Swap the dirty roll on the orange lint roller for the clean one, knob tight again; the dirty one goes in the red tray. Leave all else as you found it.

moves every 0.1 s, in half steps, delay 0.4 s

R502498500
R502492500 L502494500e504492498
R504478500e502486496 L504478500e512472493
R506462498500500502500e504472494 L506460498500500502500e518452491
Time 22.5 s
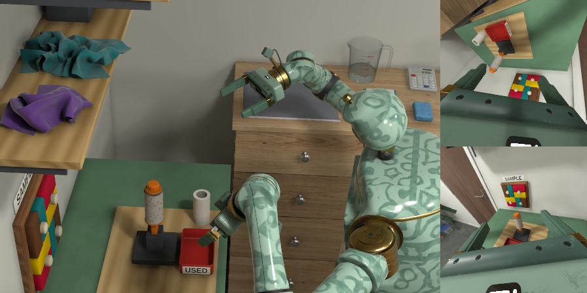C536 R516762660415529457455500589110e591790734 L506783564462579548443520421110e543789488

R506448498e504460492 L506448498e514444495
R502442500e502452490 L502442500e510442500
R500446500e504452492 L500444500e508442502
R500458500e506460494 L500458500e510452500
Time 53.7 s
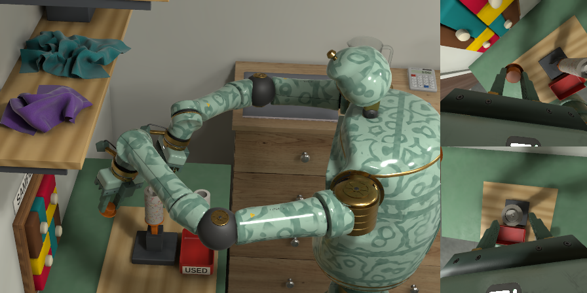C536 R467811633465593489471500596062e537769691 L439801598465593508577523559031e507767543

R492526496
R496510498500500500497
hold
R500500500
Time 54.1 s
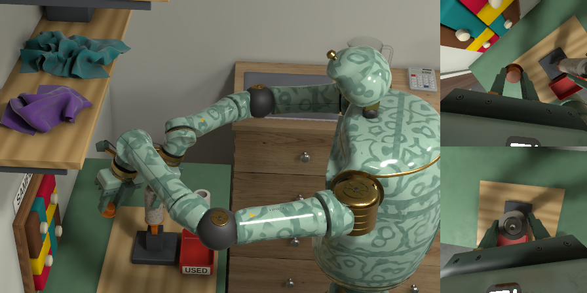C536 R463823632465593489471500596056e536775687 L439801598465593508577523559031e507767543

R502500500500500502497
hold
R502498500500500500497
hold
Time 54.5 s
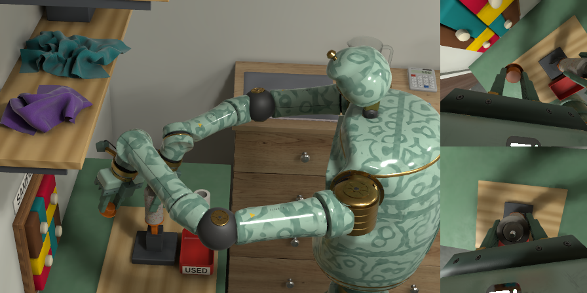C536 R462825631465593489471500596053e536777685 L439801598465593509577523559031e507767543

R500498500
hold
R502498500500500500497
R502498500500500500496
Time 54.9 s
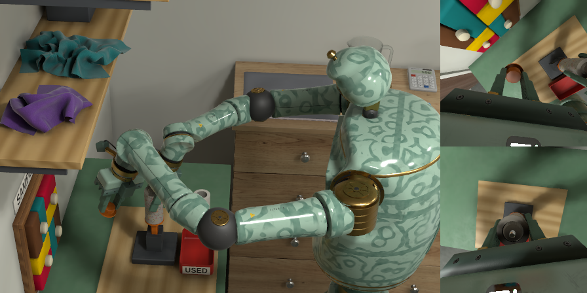C536 R463826631465593489471500596048e537777685 L439801598465593508577523559031e507767543

R502498500500500500509
hold
R502492500500500500509
R500482500
R500470500
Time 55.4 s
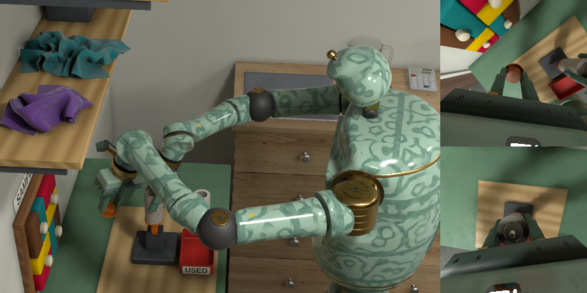C536 R462826631465593489471500596046e536777685 L439801598465593508577523559031e507767543

R502464500
R502464500
R502470500
R500480500
R502492500
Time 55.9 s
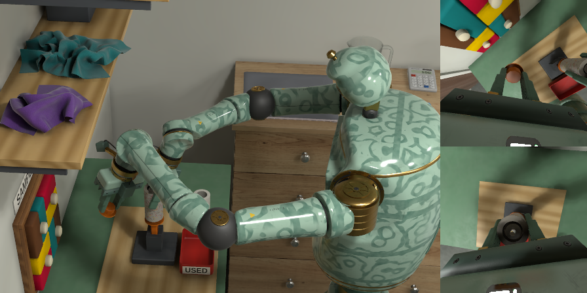C536 R462823631465593489471500596047e536775685 L439801598465593508577523559031e507767543

hold
hold
hold
hold
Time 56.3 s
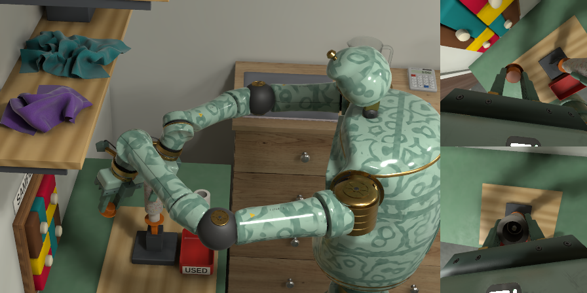C536 R462817631465593489470500596047e536772685 L439801598465593508577523559031e507767543

R500478500
R500454500
R502432500e500468496
R502424500
R502420500
R504420498
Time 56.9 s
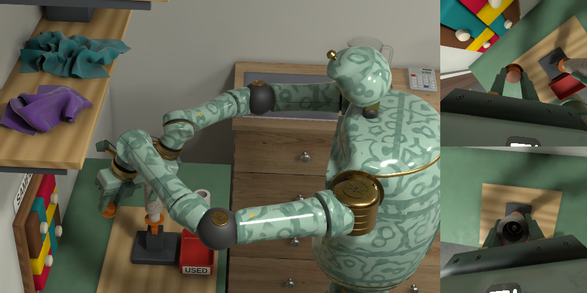C536 R462815631465593489471500596047e536771685 L439801598465593508577523559031e507767543

R516426493500498500500
R533438486500494500500
R563470479500488500500
R585506470500484500500
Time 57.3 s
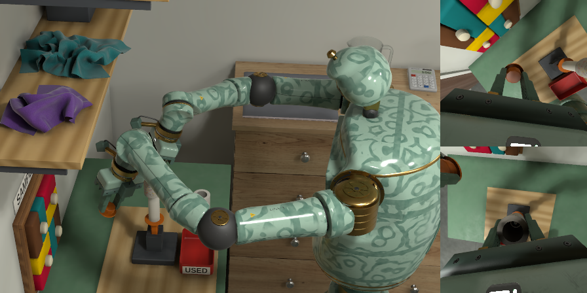C536 R463801632465593489471500596047e536763684 L439801598465593508577523559031e507767543

R585544470500484500500
R573568473500488498500
R559586477500492498500e501564522
R549594482500494498500
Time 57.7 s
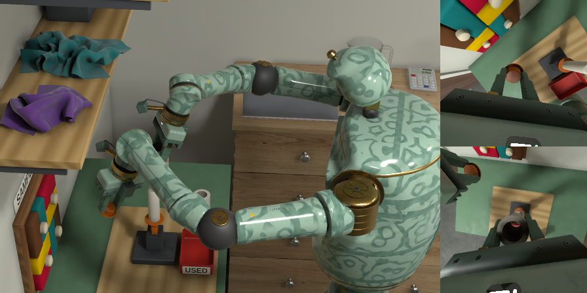C536 R469789629465593488466500594047e537756686 L439801598465593509577523559031e507767543

R547596484500494500500
R545596484500494500500
R545596484500494500500e506548508
R543594484e508544506
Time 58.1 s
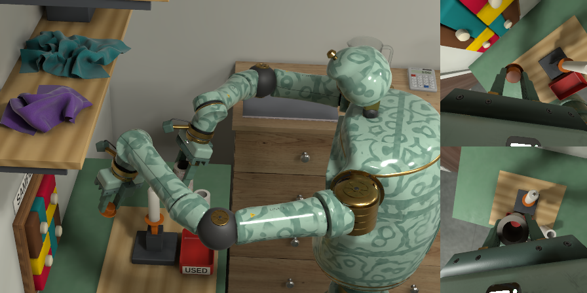C536 R484801623466593485458500591047e537765694 L439801598465593509577523559031e507767543

R541588486500496500500e508544504
R539582486500494498500e508534504
R532564491e504522500
R522542493500496500500e504516500
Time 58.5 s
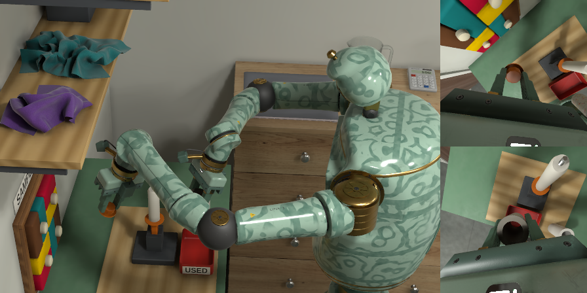C536 R494821620467593484454500589047e538777696 L439801598465593509577523559031e507767543

R512522495
hold
hold
hold
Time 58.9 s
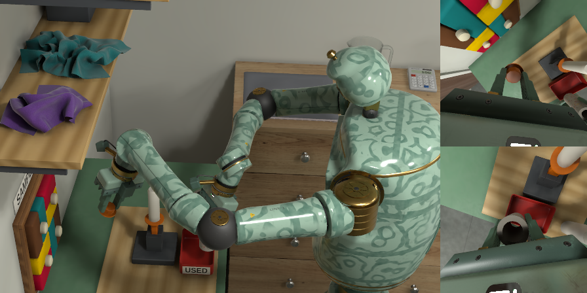C536 R501838617468593482452500588047e539784696 L439801598465593508577523559031e507767543

R487498513500504500500
R473498525500508500500
R464498536500512500500
R460498540500512500500
R465498534500510500500
